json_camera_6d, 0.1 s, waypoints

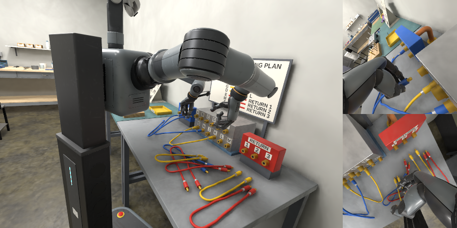R 199 12 753, -66 24 71, 28 96 -6, 48, tips 17 14 123, 26 79 124, 6 79 125, -13 40 67. L 104 10 1100, -6 98 19, 51 19 -84, 9, tips 15 -32 123, 24 -58 125, 6 -57 125, -14 -42 57. Base. Camera 1279, 8 -95 -30
{"right": {"position": [0.199, 0.012, 0.753], "rotation": [0.692, -0.160, 0.704, 0.283, 0.957, -0.061], "gripper": 0.048, "thumb": [0.017, 0.014, 0.123], "index": [0.026, 0.079, 0.124], "middle": [0.006, 0.079, 0.125], "ring": [-0.013, 0.040, 0.067]}, "left": {"position": [0.104, 0.010, 1.100], "rotation": [0.857, -0.052, 0.513, 0.513, 0.194, -0.836], "gripper": 0.009, "thumb": [0.015, -0.032, 0.123], "index": [0.024, -0.058, 0.125], "middle": [0.006, -0.057, 0.125], "ring": [-0.014, -0.042, 0.057]}, "base": [0.000, 0.000, 0.000]}

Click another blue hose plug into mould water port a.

{"right": {"position": [0.200, 0.012, 0.753], "rotation": [0.692, -0.160, 0.704, 0.283, 0.957, -0.060], "gripper": 0.047, "thumb": [0.017, 0.014, 0.123], "index": [0.026, 0.079, 0.124], "middle": [0.006, 0.079, 0.125], "ring": [-0.013, 0.040, 0.066]}, "left": {"position": [0.118, 0.009, 1.107], "rotation": [0.856, -0.041, 0.516, 0.513, 0.196, -0.836], "gripper": 0.000, "thumb": [0.021, -0.068, 0.107], "index": [0.023, -0.039, 0.117], "middle": [0.006, -0.041, 0.116], "ring": [-0.013, -0.043, 0.056]}, "base": [0.000, 0.000, 0.001]}
